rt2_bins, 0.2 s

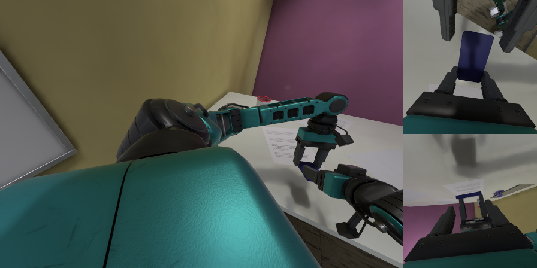R 469 246 147, 40 72 -56, -89 46 -5, 70. L 503 313 107, -6 -22 -97, -89 45 -5, 54. Camera 61 84 489, 19 77 -61, 97 -24 0

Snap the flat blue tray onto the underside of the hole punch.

0 138 146 115 128 128 128 65 128 128 128 128 128 128 134
